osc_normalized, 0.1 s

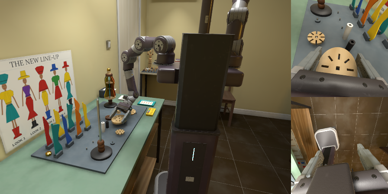R 304 -279 350, 0 0 -100, 0 -100 0, 94. L 33 479 61, -75 38 -54, 42 91 5, 91. Base. Camera -1003 197 621, 93 8 -35, 10 -99 2

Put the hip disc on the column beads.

[0.000, 0.000, 0.000, 0.000, 0.000, 0.000, -1.00, 0.013, -0.007, 0.015, 0.054, -0.027, 0.048, -0.73, 0.000, 0.000, 0.000]
